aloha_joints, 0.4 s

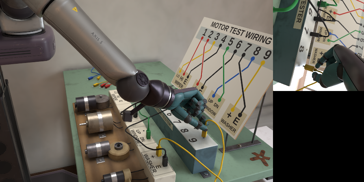R joints 84 73 35 80 -118 -30 -20, 502 -472 130, 61 -53 -59, 66 75 0, 4, tips 15 34 124, 16 60 125, 7 45 63, -10 43 56, -22 42 51. Torso joints 799. Base. Camera 148 -930 489, 30 85 -43, 94 -33 0
[1.469, 1.276, 0.619, 1.394, -2.051, -0.527, -0.357, 0.04, 0.015, 0.034, 0.124, 0.016, 0.060, 0.125, 0.007, 0.045, 0.063, -0.010, 0.043, 0.056, -0.022, 0.042, 0.051, 0.799, 0.000, 0.000, 0.000]

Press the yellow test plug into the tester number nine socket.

[1.469, 1.272, 0.621, 1.395, -2.056, -0.527, -0.349, 0.05, 0.015, 0.032, 0.124, 0.016, 0.061, 0.125, 0.006, 0.044, 0.071, -0.010, 0.040, 0.063, -0.021, 0.041, 0.056, 0.799, 0.000, 0.000, 0.000]
